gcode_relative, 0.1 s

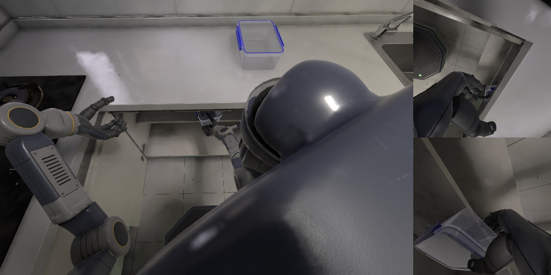R 470 -473 514, 95 -29 -6, -6 2 -100, 69, tips 15 6 124, 21 89 125, 5 90 125, -13 90 121, -27 87 109. L 522 -97 890, 25 -94 -24, 7 -23 97, 68, tips 15 -6 124, 21 -88 125, 4 -88 125, -13 -89 121, -27 -91 109. Camera 79 -50 1323, 34 -36 -87, -72 -69 0

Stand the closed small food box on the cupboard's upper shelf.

T1 G91 G1 X0.7 Y-1.5 Z-1.6 A0.0 B0.0 C0.0 S53.9
T1 M100 (thumb) 0.0 1.5 0.0
T2 G91 G1 X0.0 Y0.0 Z0.0 A0.0 B0.0 C0.0 S67.7
